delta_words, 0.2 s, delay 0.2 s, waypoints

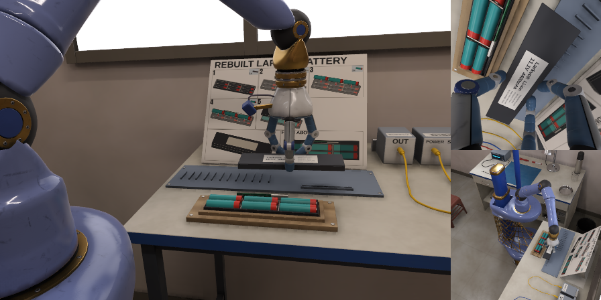R 124 242 679, 1 100 2, 22 -2 98, 49, tips 0 -45 147, 17 21 143, -16 21 143. Base. Camera 315, -2 31 95, 100 5 0

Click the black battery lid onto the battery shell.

R left 60 down 14 near 53 tipnear 1 close 16t500519496i500490499m500490499 B500500500
